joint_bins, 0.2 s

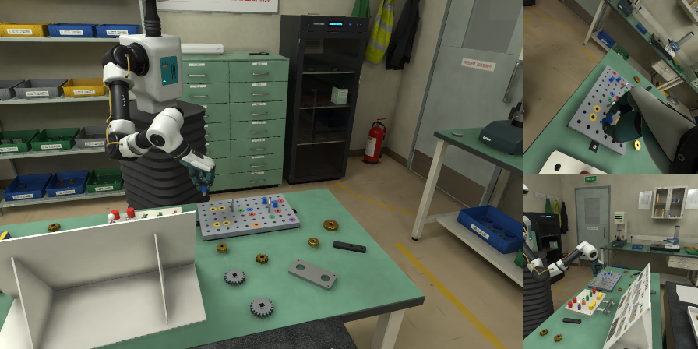R joints 27 25 101 53 -96 -35, 513 -275 116, 0 1 -100, 64 77 0, 2, tips 15 35 124, 16 60 125, 6 45 63, -10 42 56, -22 42 51. Torso joints 352. Base. Camera 1183 -925 624, -51 74 -45, 82 58 3

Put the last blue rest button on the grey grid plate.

144 96 110 84 132 138 0 128 128 128 128 128 128 128 128 128 128 128 128 128 128 128 128 128 128 128
